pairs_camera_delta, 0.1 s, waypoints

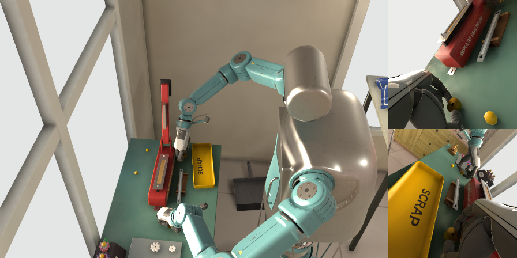R -46 119 1741, 0 71 70, -33 66 -67, 9, tips 17 30 106, 18 62 108, 6 45 63. L -90 363 1513, 0 71 70, 81 41 -42, 10, tips 18 -30 106, 18 -64 108, 6 -45 67. Base. Camera 2119, 0 -71 -70

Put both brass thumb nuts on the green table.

R: position x=+0 y=+8 z=+11 rotation rx=+0.0 ry=-2.0 rz=-2.0 grip=-9 thumb thumb_x=+0 thumb_y=+4 thumb_z=-2 index index_x=+1 index_y=-7 index_z=-3 middle middle_x=+0 middle_y=-1 middle_z=+1 | L: position x=+0 y=+0 z=+0 rotation rx=-0.3 ry=-0.2 rz=+0.2 grip=-3 thumb thumb_x=+0 thumb_y=-1 thumb_z=-1 index index_x=+1 index_y=+3 index_z=-1 middle middle_x=+0 middle_y=+0 middle_z=-1 | base forward=+0 left=+0 turn_left=+0.0
